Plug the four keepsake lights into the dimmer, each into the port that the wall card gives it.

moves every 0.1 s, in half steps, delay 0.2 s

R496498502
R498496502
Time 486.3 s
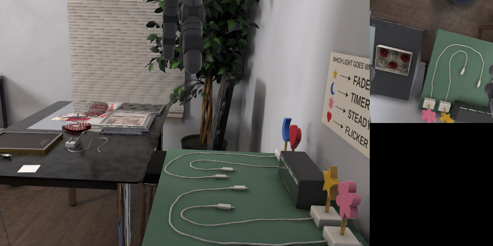C515 R498508385500600500487500599152t500408677i515590678m485590678e431398301

R498496502
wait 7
B500500502
B500500508
B500500517
B500500525
B500500533
B500500541
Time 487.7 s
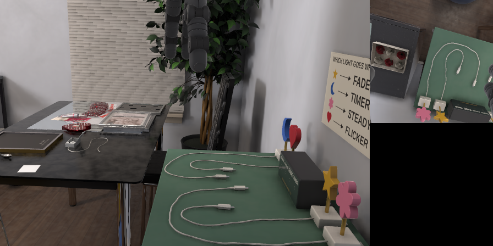C515 R500508391501600500483500599152t500408677i515590678m485590678e435398304

B500500548
B500500554
B500500560
B500500566
B500500570
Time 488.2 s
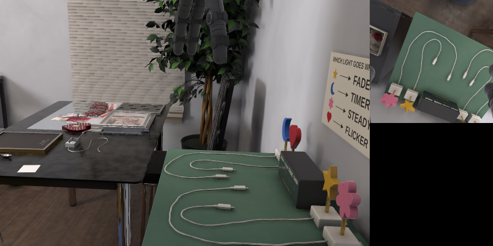C515 R507508422500600500466500594152t500408677i515590678m485590678e457398323

B500500574
B500500576
B500500579
B500500581
B500500581
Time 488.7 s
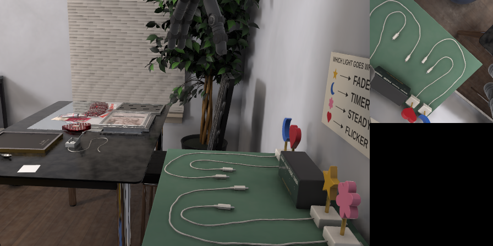C515 R506508471500600500441500581152t500408677i515590678m485590678e485398361

B500500580
B500500579
B500500576
B500500573
B500500570
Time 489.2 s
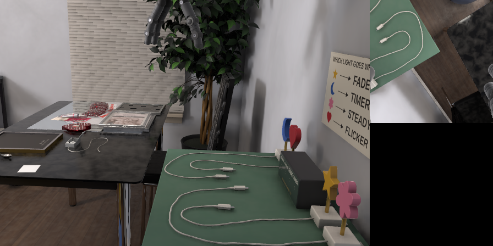C515 R489508523501600500419501559152t500408677i515590678m485590678e503398412

B500500565
B500500559
B500500553
B500500546
B500500539
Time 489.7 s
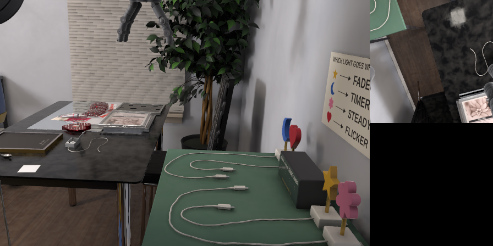C515 R464508559501600500407501537152t500408677i515590678m485590678e505398456

B500500532
B500500524
B500500515
B500500507
hold
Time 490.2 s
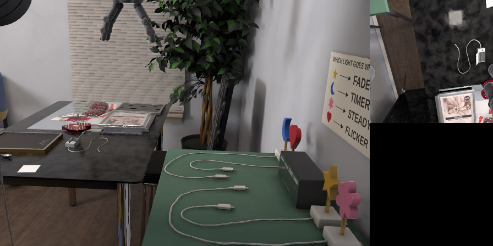C515 R448508575501600500403501525152t500408677i515590678m485590678e501398481

hold
R503506484500504500500t500502500i500498500m500498500
R510516469500510500500t500511500i500489500m500489500
R520524453500516500500t500512500i500488500m500488500e528522460
R525532439500520500500t500511499i500489499m500489499e523512447
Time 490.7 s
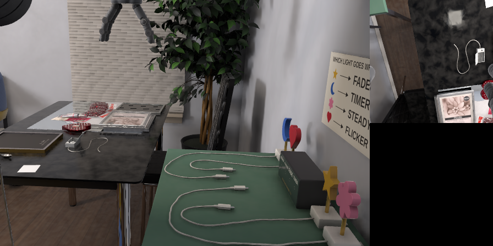C515 R448510573501600500404500526152t500410677i515589678m485589678e502399482

R530540426500524500500t500508499i500490499m500490499e531522436
R532544418500528500500t500506500i500489500m500489500e532526428
R534546416500528500500t500506500i500488500m500488500e530528426
R536544418498528498500t500506500i500488500m500488500
R536544420498528498500t500507500i500488500m500488500
